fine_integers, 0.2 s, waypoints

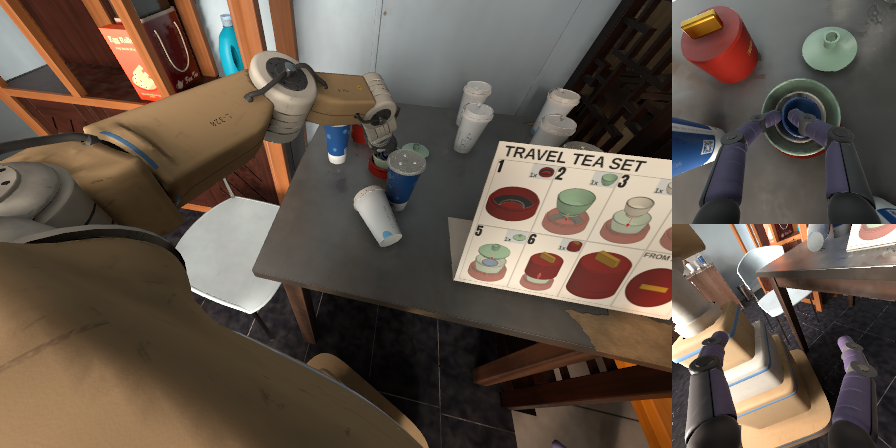R 219 -241 778, 11 96 -27, 89 -22 -40, 126, tips 0 -74 146, 0 74 147. L 690 343 824, 62 21 -75, 15 -98 -15, 7, tips 0 13 146, 0 -10 146. Base. Camera 88 46 1287, 49 39 -78, 62 -78 0
21930,-24125,77823,-16922,-9503,-8629,12610,0,-7442,14610,0,7366,14673,69007,34250,82373,-27686,-1398,-10004,679,0,1297,14564,0,-1042,14593,0,0,0

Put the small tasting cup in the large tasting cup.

21929,-24124,77827,-16928,-9516,-8636,12610,0,-7436,14613,0,7360,14675,69004,34263,82350,-27686,-1397,-9999,1468,0,1496,14569,0,-1688,14592,-12,2,1
